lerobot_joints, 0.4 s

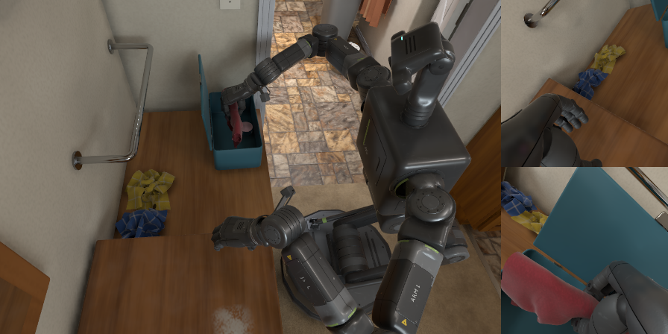R joints 71 75 -66 121 52 -59 49, 502 -312 157, 13 2 -99, 99 7 13, 3, tips 15 27 123, 22 46 124, 4 44 124, -13 48 122, -28 68 109. L joints 76 59 -52 119 70 -79 29, 488 213 224, 0 0 -100, -90 43 0, 55, tips 15 -12 124, 21 -82 125, 4 -82 125, -12 -82 121, -27 -84 109. Torso joints 200. Base. Camera 502 571 1021, -6 -60 -80, -100 5 3
{"right_j1.pos": 71.3, "right_j2.pos": 75.1, "right_j3.pos": -65.8, "right_j4.pos": 121.2, "right_j5.pos": 51.8, "right_j6.pos": -59.2, "right_j7.pos": 48.8, "right_grip.pos": 3, "right_thumb_x.pos": 14.9, "right_thumb_y.pos": 27.0, "right_thumb_z.pos": 123.1, "right_index_x.pos": 21.7, "right_index_y.pos": 46.0, "right_index_z.pos": 124.0, "right_middle_x.pos": 4.3, "right_middle_y.pos": 44.0, "right_middle_z.pos": 124.3, "right_ring_x.pos": -13.1, "right_ring_y.pos": 48.0, "right_ring_z.pos": 122.1, "right_little_x.pos": -27.5, "right_little_y.pos": 68.4, "right_little_z.pos": 109.1, "left_j1.pos": 75.6, "left_j2.pos": 58.6, "left_j3.pos": -52.4, "left_j4.pos": 118.8, "left_j5.pos": 70.0, "left_j6.pos": -78.8, "left_j7.pos": 29.1, "left_grip.pos": 57, "left_thumb_x.pos": 14.7, "left_thumb_y.pos": -11.8, "left_thumb_z.pos": 124.4, "left_index_x.pos": 20.9, "left_index_y.pos": -81.7, "left_index_z.pos": 125.1, "left_middle_x.pos": 3.7, "left_middle_y.pos": -81.6, "left_middle_z.pos": 125.2, "left_ring_x.pos": -12.5, "left_ring_y.pos": -82.1, "left_ring_z.pos": 121.4, "left_little_x.pos": -27.4, "left_little_y.pos": -84.2, "left_little_z.pos": 109.2, "t1.pos": 199.7, "forward.pos": 0.0, "left.pos": 0.0, "turn_left.pos": 0.0}

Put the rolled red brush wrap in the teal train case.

{"right_j1.pos": 70.6, "right_j2.pos": 76.9, "right_j3.pos": -65.6, "right_j4.pos": 120.2, "right_j5.pos": 52.5, "right_j6.pos": -56.6, "right_j7.pos": 47.0, "right_grip.pos": 0, "right_thumb_x.pos": 16.0, "right_thumb_y.pos": 39.2, "right_thumb_z.pos": 120.2, "right_index_x.pos": 20.2, "right_index_y.pos": 39.1, "right_index_z.pos": 121.2, "right_middle_x.pos": 4.5, "right_middle_y.pos": 41.9, "right_middle_z.pos": 123.3, "right_ring_x.pos": -12.8, "right_ring_y.pos": 47.2, "right_ring_z.pos": 121.4, "right_little_x.pos": -27.9, "right_little_y.pos": 68.7, "right_little_z.pos": 109.0, "left_j1.pos": 75.6, "left_j2.pos": 58.6, "left_j3.pos": -52.5, "left_j4.pos": 118.8, "left_j5.pos": 69.9, "left_j6.pos": -78.8, "left_j7.pos": 29.1, "left_grip.pos": 57, "left_thumb_x.pos": 14.7, "left_thumb_y.pos": -12.0, "left_thumb_z.pos": 124.3, "left_index_x.pos": 20.9, "left_index_y.pos": -82.3, "left_index_z.pos": 125.1, "left_middle_x.pos": 3.8, "left_middle_y.pos": -81.6, "left_middle_z.pos": 125.2, "left_ring_x.pos": -12.5, "left_ring_y.pos": -82.2, "left_ring_z.pos": 121.4, "left_little_x.pos": -27.5, "left_little_y.pos": -84.3, "left_little_z.pos": 109.2, "t1.pos": 199.7, "forward.pos": 0.1, "left.pos": -0.2, "turn_left.pos": 0.0}
